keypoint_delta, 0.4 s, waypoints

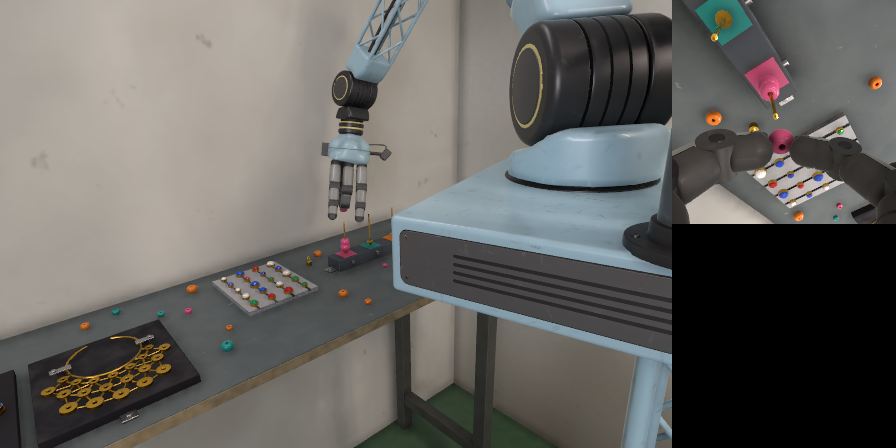R -2 305 1049, -16 97 -18, 6 -17 -98, 11, tips 0 -20 158, 30 94 176, 0 14 160, -30 98 176. Base. Camera 457, -2 31 95, 100 7 0

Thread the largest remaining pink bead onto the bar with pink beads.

R500521500501498490500501511t500503498i500500500m500495497r500500500 B500500500
